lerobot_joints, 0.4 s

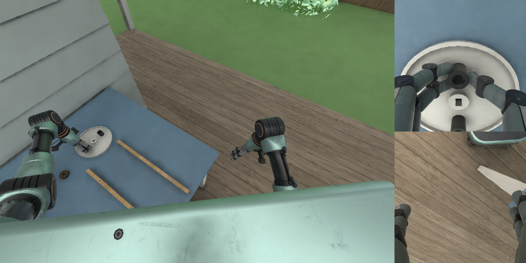R joints -9 10 119 10 -109 -85, 358 -270 79, 0 0 -100, 0 100 0, 126, tips 0 -75 146, 12 74 147, -12 74 147. L joints 27 33 50 29 -82 -149, 506 532 24, 0 0 -100, 63 78 0, 15, tips 0 16 144, 12 -17 145, -12 -15 145. Torso joints 765. Base. Camera 120 -6 750, 50 -5 -87, -10 -99 0
{"right_j1.pos": -9.1, "right_j2.pos": 9.8, "right_j3.pos": 118.8, "right_j4.pos": 10.3, "right_j5.pos": -109.2, "right_j6.pos": -85.0, "right_grip.pos": 100, "right_thumb_x.pos": 0.0, "right_thumb_y.pos": -74.9, "right_thumb_z.pos": 145.6, "right_index_x.pos": 11.5, "right_index_y.pos": 73.7, "right_index_z.pos": 146.7, "right_middle_x.pos": -11.5, "right_middle_y.pos": 73.7, "right_middle_z.pos": 146.7, "left_j1.pos": 27.1, "left_j2.pos": 32.6, "left_j3.pos": 50.1, "left_j4.pos": 29.0, "left_j5.pos": -82.4, "left_j6.pos": -149.1, "left_grip.pos": 12, "left_thumb_x.pos": 0.0, "left_thumb_y.pos": 16.4, "left_thumb_z.pos": 143.6, "left_index_x.pos": 11.5, "left_index_y.pos": -17.0, "left_index_z.pos": 145.3, "left_middle_x.pos": -11.5, "left_middle_y.pos": -15.4, "left_middle_z.pos": 145.5, "t1.pos": 765.4, "forward.pos": 0.0, "left.pos": 0.0, "turn_left.pos": 0.0}

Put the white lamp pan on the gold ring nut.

{"right_j1.pos": -9.2, "right_j2.pos": 9.9, "right_j3.pos": 118.8, "right_j4.pos": 10.4, "right_j5.pos": -109.2, "right_j6.pos": -85.0, "right_grip.pos": 100, "right_thumb_x.pos": 0.0, "right_thumb_y.pos": -74.9, "right_thumb_z.pos": 145.6, "right_index_x.pos": 11.5, "right_index_y.pos": 73.6, "right_index_z.pos": 146.8, "right_middle_x.pos": -11.5, "right_middle_y.pos": 73.6, "right_middle_z.pos": 146.8, "left_j1.pos": 25.3, "left_j2.pos": 34.5, "left_j3.pos": 57.1, "left_j4.pos": 30.9, "left_j5.pos": -87.3, "left_j6.pos": -146.6, "left_grip.pos": 0, "left_thumb_x.pos": 0.0, "left_thumb_y.pos": -2.1, "left_thumb_z.pos": 135.3, "left_index_x.pos": 11.5, "left_index_y.pos": -0.9, "left_index_z.pos": 139.1, "left_middle_x.pos": -11.5, "left_middle_y.pos": -0.9, "left_middle_z.pos": 140.0, "t1.pos": 765.5, "forward.pos": 0.0, "left.pos": 0.0, "turn_left.pos": 0.0}
